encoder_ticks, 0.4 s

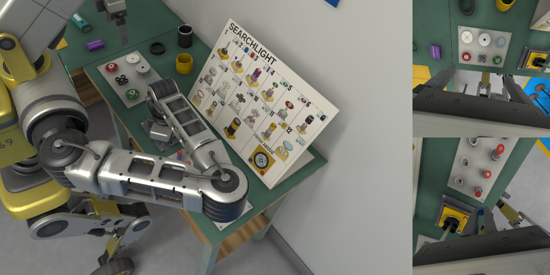R joints 95 47 -99 138 -92 84 -46, 285 -142 82, 0 -1 -100, -69 -72 0, 14. L joints 115 63 -89 133 -66 99 -108, 295 215 217, 0 0 -100, 0 -100 0, 110. Torso joints 352. Base. Camera 89 -610 860, 32 46 -83, 87 -49 6
3128,2584,924,3614,1005,3009,1524,14,3360,2764,1033,3556,1301,3175,816,110,352,0,0,2048

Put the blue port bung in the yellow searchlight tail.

3097,2370,920,3548,977,2991,1478,9,3351,2767,1027,3563,1289,3167,816,110,358,0,0,2048
